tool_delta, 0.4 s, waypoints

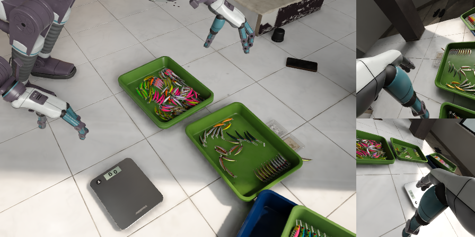R -376 677 550, 0 100 0, 98 0 -20, 119, tips 21 -14 152, 30 130 154, 6 130 155. L 170 578 846, 0 100 0, -98 0 20, 119, tips 21 14 152, 30 -130 154, 6 -130 154. Camera 877, -1 76 65, 100 1 0

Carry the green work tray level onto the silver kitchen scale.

R500501563 L499500562500500500500
